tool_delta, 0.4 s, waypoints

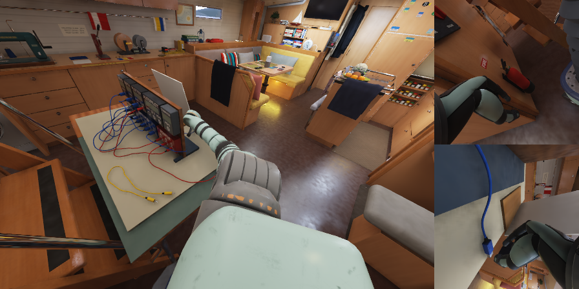R -89 542 773, 46 75 47, -71 0 70, 12, tips 13 22 104, 13 57 105, 5 36 62. L -193 877 -380, 0 100 0, 89 0 -46, 13, tips 13 -21 105, 13 -57 105, 5 -37 62. Base. Head -72 40. Camera 1415, 6 66 75, 100 -8 0

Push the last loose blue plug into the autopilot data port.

R505500506500500500499t501499500i500500500m500500500 L500500500t500500500i500500500m500500500 B500500500
